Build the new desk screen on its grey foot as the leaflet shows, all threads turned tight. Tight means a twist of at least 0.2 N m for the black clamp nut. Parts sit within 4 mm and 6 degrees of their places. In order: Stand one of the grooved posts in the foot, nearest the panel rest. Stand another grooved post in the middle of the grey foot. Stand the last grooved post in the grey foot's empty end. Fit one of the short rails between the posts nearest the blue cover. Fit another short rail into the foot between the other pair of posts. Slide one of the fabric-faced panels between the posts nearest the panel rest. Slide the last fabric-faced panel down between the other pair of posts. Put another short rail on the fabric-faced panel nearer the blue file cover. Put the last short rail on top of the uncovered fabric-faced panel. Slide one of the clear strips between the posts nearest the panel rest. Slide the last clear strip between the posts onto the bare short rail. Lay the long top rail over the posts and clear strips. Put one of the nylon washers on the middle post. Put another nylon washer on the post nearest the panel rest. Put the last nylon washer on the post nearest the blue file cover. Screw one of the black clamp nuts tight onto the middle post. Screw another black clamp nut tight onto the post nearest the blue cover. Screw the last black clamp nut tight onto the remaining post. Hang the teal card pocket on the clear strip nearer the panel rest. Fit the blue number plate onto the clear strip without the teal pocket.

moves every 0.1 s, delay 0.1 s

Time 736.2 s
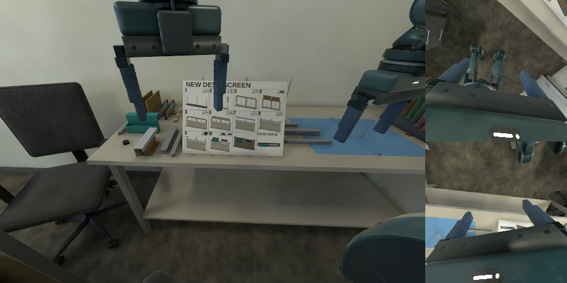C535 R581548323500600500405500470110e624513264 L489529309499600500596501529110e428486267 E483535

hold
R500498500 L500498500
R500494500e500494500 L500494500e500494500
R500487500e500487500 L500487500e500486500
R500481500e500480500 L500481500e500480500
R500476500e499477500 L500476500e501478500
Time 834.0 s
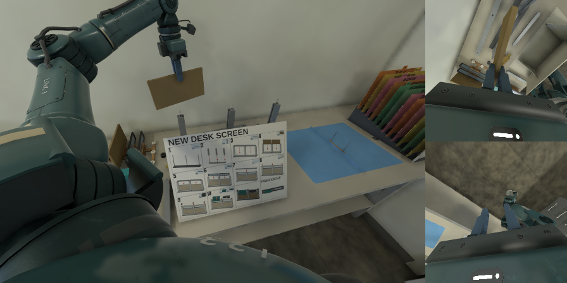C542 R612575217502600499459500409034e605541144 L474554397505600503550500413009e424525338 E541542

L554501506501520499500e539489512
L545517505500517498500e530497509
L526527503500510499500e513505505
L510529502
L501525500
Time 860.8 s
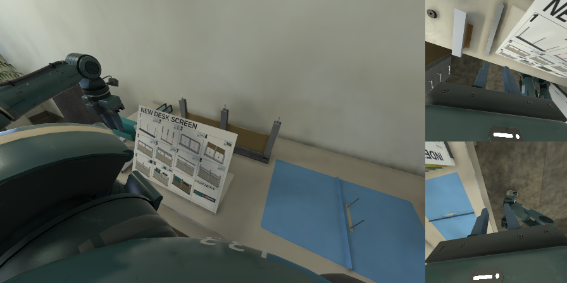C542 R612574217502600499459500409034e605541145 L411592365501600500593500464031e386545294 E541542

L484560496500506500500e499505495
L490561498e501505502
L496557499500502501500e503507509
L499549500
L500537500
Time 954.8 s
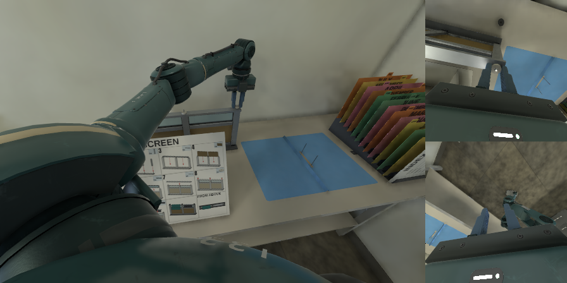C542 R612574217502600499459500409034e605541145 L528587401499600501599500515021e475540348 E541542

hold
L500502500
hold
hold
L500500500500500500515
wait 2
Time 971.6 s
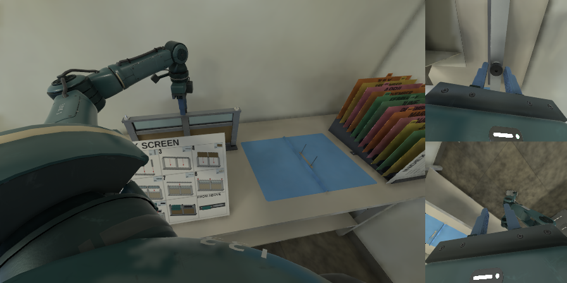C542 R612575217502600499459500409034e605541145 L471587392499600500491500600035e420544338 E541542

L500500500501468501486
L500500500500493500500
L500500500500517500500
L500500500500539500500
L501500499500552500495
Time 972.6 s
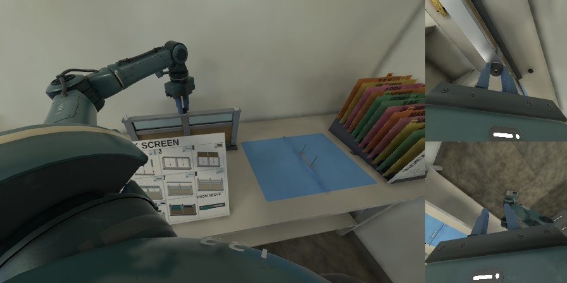C542 R612574217502600499459500409034e605541145 L471587392499600501574500567024e420544338 E541542

L501500499499559501500
L500500499499558501500
L500500499499558501500
L500500499499559500500
L501500499499558500500
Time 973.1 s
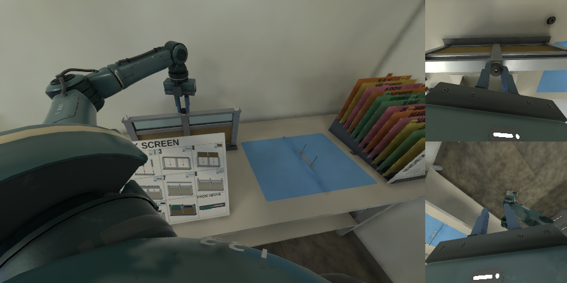C542 R612574217502600499459500409034e605541145 L471587392500600501595501470024e420544338 E541542

L501500499499558501500
Re500501500 L501500499499559501500e501497501
L500500499499558501500
L500500499499557500500
L500500499499558500500
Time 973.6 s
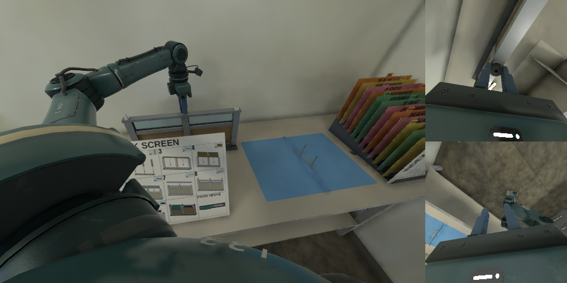C542 R612574217502600499459500409034e605541145 L471587392499600500532501405024e420543338 E541542

L500500499499558500500
L501500499499559501500
L501500499499559501500
L500500499499558500500
Re500501500 L500500499499558500500e499497500
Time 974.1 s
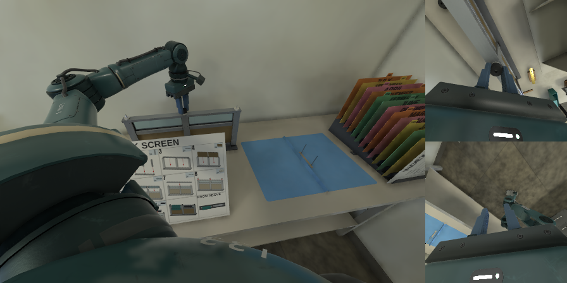C542 R612574217502600499459500409034e605541145 L471587392499600500435500424024e420543338 E541542

L500500499499558500500
L500500499499559500500
L500500499499558501500
L500500499499556501500
L500500499499547501500
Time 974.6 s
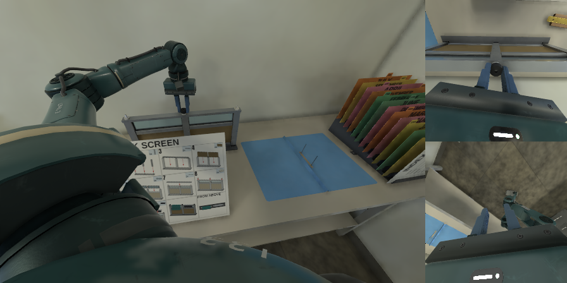C542 R612574217502600499459500409034e605541145 L471587392499600500401499516024e420543338 E541542

L500500499499535500500
L501500499499519500500
hold
L500500499500501500500
hold
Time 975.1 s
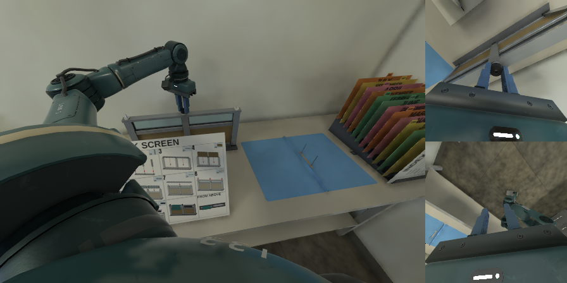C542 R612574217502600499459500409034e605541145 L471587392499600500417499555024e420543338 E541542

hold
L501500499500488500510
L501500499500475500500
L500500500500460500500
L500500500500449500500
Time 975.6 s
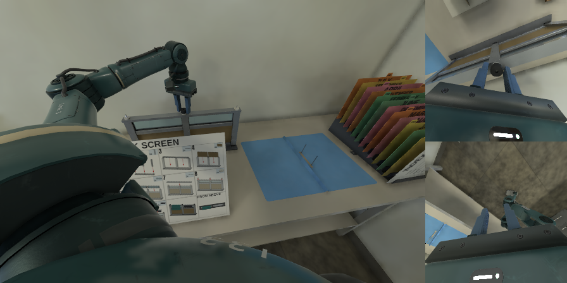C542 R612574217502600499459500409034e605541145 L471587392499600500407499536034e420543338 E541542

L500500500500442500500
L500500500501442500500
L500500500501442500500
L500500500500442500500
L500500500500442500500e499498500
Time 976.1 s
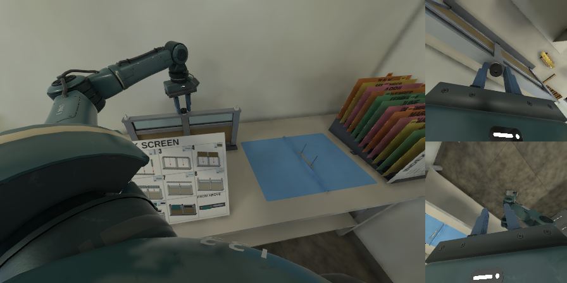C542 R612574217502600499459500409034e605541145 L471587392499600500421500439034e420544338 E541542

L500500500500442500500
L500500500501441500500
L500500500501442500500
L500500500500442500500
L500500500500442500500
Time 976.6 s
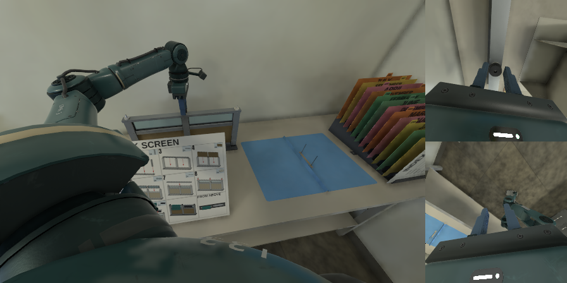C542 R612574217502600499459500409034e605541145 L471587392499600500523500403034e420544338 E541542

L500500500500443500500
L500500500501442500500e499496501
L500500500501442500500
L500500500501441500500
L500501500500442499500
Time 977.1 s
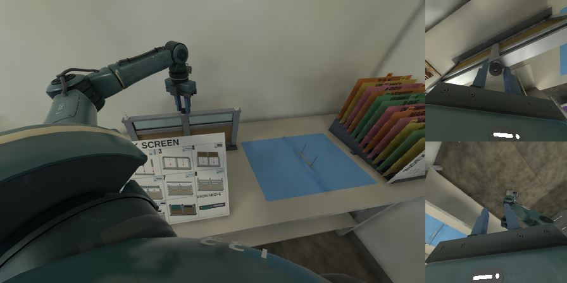C542 R612574217502600499459500409034e605541145 L471587392499600500592501460034e420543338 E541542

L500500501500442499500
L499500500500442500500
L500500500501443500500
L500500500501442500500
L500500500500442500500
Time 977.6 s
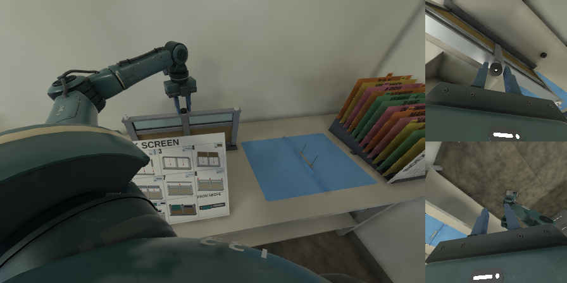C542 R612574217502600499459500409034e605541145 L471587392499600500581500558034e420544338 E541542

L500500500500442500500e499498500
L500500500501442500500
L500499500501442500500
L500500500500445500500
L500500500500454500500
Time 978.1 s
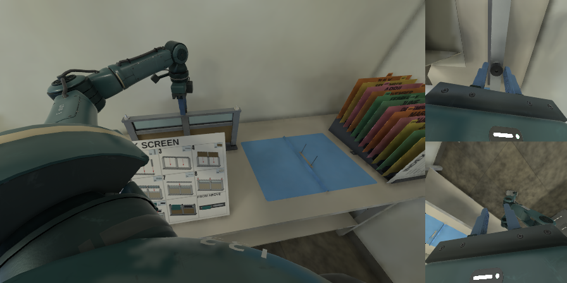C542 R612574217502600499459500409034e605541145 L471587392499600500491500600034e420544338 E541542

L500500500501468500487
L500500500501493500500
L500500500500517500500
L500500499499538500500
L500500499499551500493
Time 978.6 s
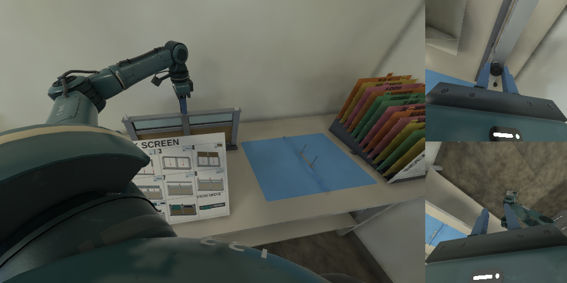C542 R612574217502600499459500409034e605541145 L471587392499600501472499596025e420544338 E541542

L500500499499558500500e499498500
L500500499499558500500
L500500499499559500500
L500500499499558501500
L500500499499558501500
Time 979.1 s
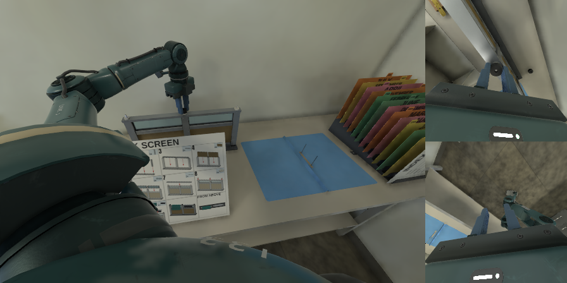C542 R612574217502600499459500409034e605541145 L471587392499600501567500574025e420544338 E541542

L500500499499558501500
L500500499499559500500e499498500
L500500499499558500500
L500500499499558501500
L500500499499558501500
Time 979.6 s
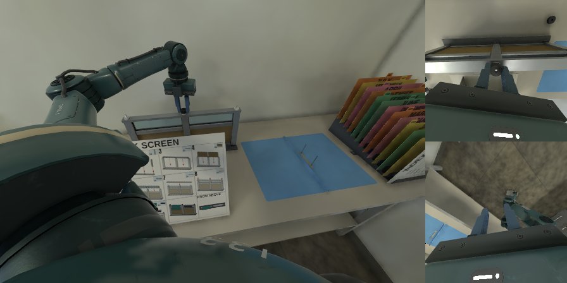C542 R612574217502600499459500409034e605541145 L471587392500600501598500480025e420544338 E541542

L501500499499558501500
L501500499499558501500
L501500499499557500500e500497501
L501501499499558500500
L501501499499559500500
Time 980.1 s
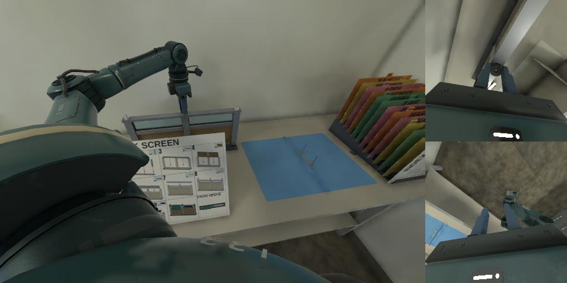C542 R612574217502600499459500409034e605542145 L471587392499600500533500406025e420544338 E541542

L501501499499559500500
L501501499499559500500
L501501499499558500500
L501501499499558500500
L501501499499558500500
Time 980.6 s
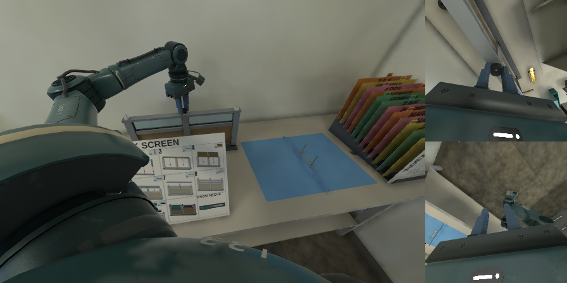C542 R612574217502600499459500409034e605541145 L471587392499600500428500431025e420544338 E541542

L501501499499558500500e500498501
L501501499499557500500
L500501499499557500500
L500501499499556500500
L500501499499547500500
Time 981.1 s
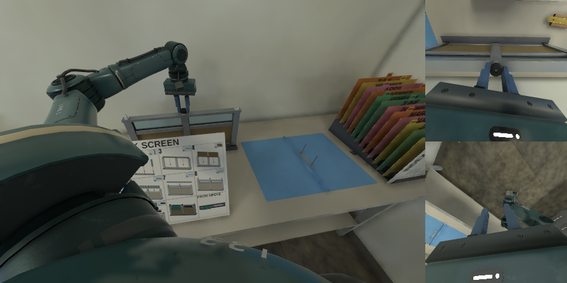C542 R612574217502600499459500409034e605541145 L471587392499600500401499516024e420544338 E541542

L500501499500535500500
L501500499500519501500
hold
L501500499499501500500
hold
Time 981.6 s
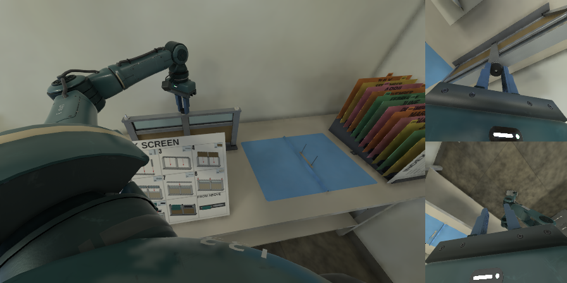C542 R612574217502600499459500409034e605541145 L471587392499600501417499555024e420544338 E541542

hold
L501500499500488500510
L501500499500475500500
L500500500500460500500e499497500
L500500501500449500500
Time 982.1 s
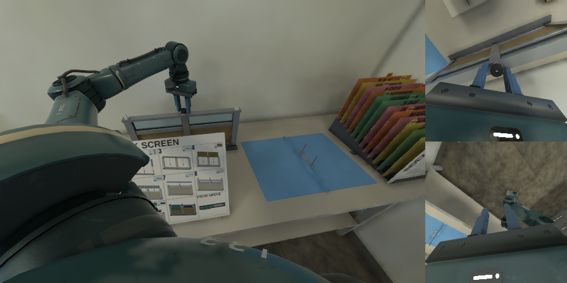C542 R612574217502600499459500409034e605541145 L471587392499600500406499535034e420544338 E541542

L500500501501443500500
L500500500501442500500
L500500500501442500500
L499500500500442500500
L500500500500443500500
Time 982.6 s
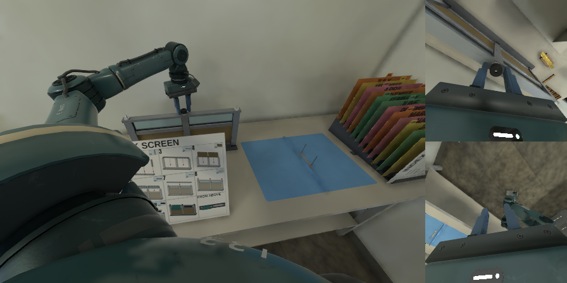C542 R612574217502600499459500409034e605541145 L471587392499600500421499439034e420544338 E541542

L500500500501442500500
L500501500501441500500e498497500
L500500500501442500500
L500499500501443500500
L500500500500442499500
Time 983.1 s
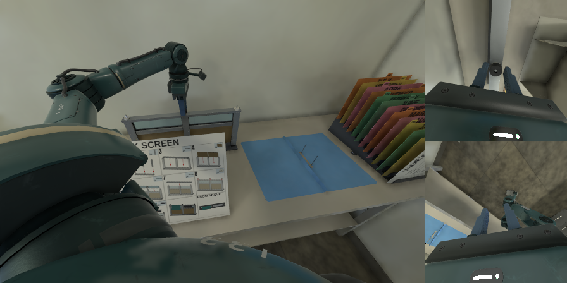C542 R612574217502600499459500409034e605541145 L471587392499600500511500401034e420544338 E541542

L500500500500441499500
L500500500500442500500
L500500500501442500500
L500500500501442500500
L500500500500441500500e499498500
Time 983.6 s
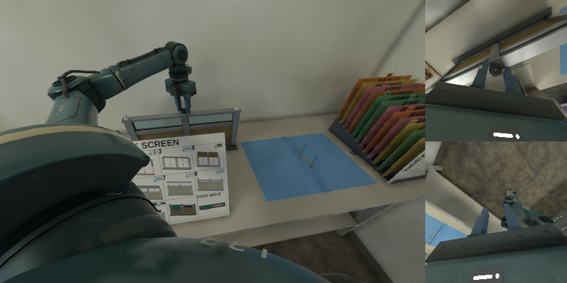C542 R612574217502600499459500409034e605541145 L471587392499600501591501459034e420544338 E541542

L500500500500441500500
L500500500501442500500
L500501500501442500500
L500500500500442500500
L500500500500443499500
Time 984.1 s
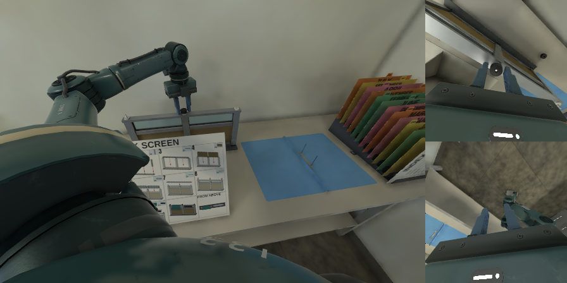C542 R612574217502600499459500409034e605541145 L471587392499600500581501559034e420544338 E541542

L500500500501443500500
L500500500501443500500e499496501
L500500500501442500500
L500500500501444500500
L500500500500454500500
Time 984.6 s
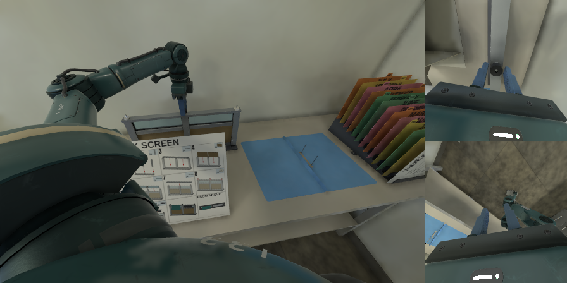C542 R612574217502600499459500409034e605541145 L471587392499600500491499600034e420543338 E541542

L500500500500468499486
L500500500500493500500
L500500500500517500500
L500500499500539500500
L500500499500551500500
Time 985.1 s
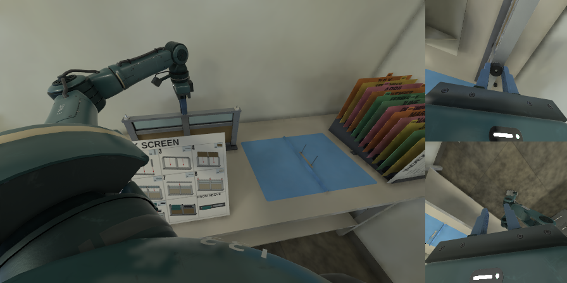C542 R612574217502600499459500409034e605541145 L471587392499600500481499598025e420544338 E541542

L500500499499557500492
L500500499499559500500
L500500499499558501500
L500500499499556501500
L500500499499543501500e499497500
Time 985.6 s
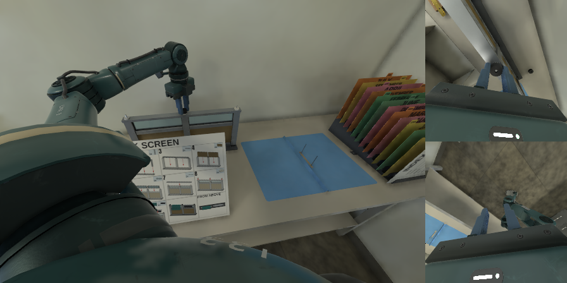C542 R612574217502600499459500409034e605541145 L471587392499600501567500574025e420544338 E541542

L500500499499529500500
L500500500499521500500
L500500500499519500500
L500500500499519501500
L500500500500521501500
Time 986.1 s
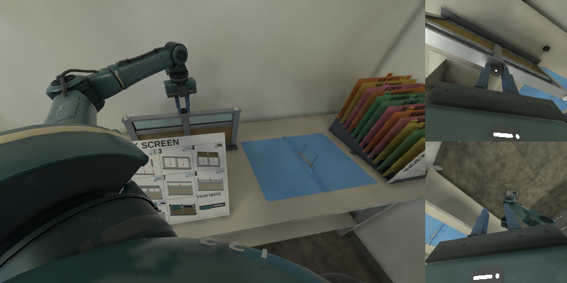C542 R612574217502600499459500409034e605541145 L471587392500600500594500534025e420544338 E541542

L500500500500534500500
L500500500499548500500
L500500500499556500500
L501500500499558500500
L501500500500558500500
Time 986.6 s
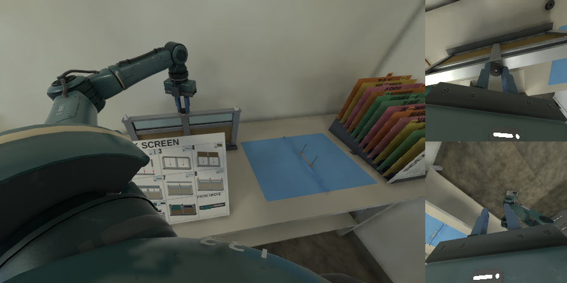C542 R612574217502600499459500409034e605541145 L471587392499600500587500451025e420544338 E541542

L501500500500558500500
L501500499500558500500e500498501
L501500499500559501500
L501500499499558501500
L501500499499558500500
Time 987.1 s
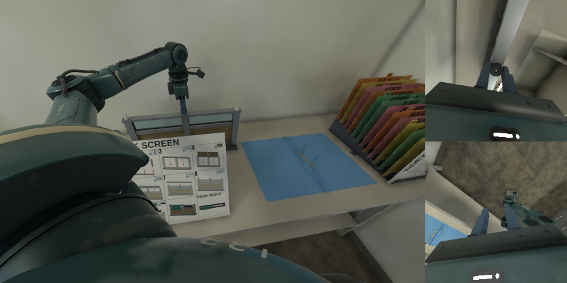C542 R612574217502600499459500409034e605541145 L471587392499600500513500401025e420544338 E541542

L501500499499558500500
L501500499499558500500e499498500
L501500499499558500500
L501500499499559500500
L501500499499558500500
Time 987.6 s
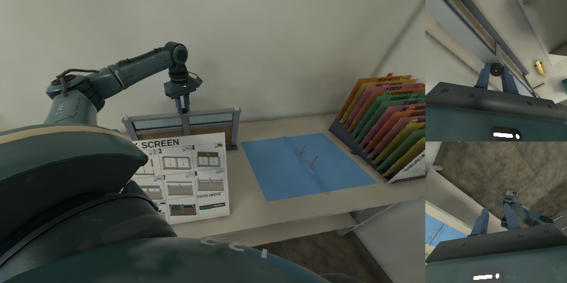C542 R612574217502600499459500409034e605541145 L471587392499600501421500438025e420544338 E541542

L501500499499559501500
L501500499499558501500
L500500499499556501500e500497501
L500500499499547500500
L500500499499534500500
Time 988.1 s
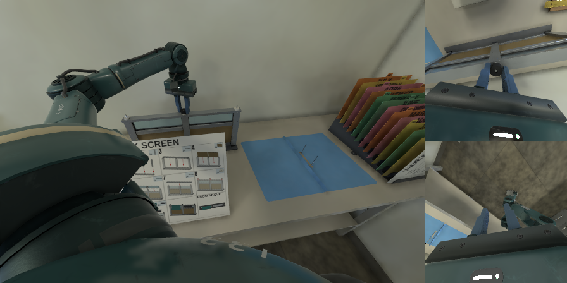C542 R612574217502600499459500409034e605541145 L471587392499600500409499541025e420543338 E541542

L500500499499518500500
L500500499500507500500
hold
hold
L500500499500488500510
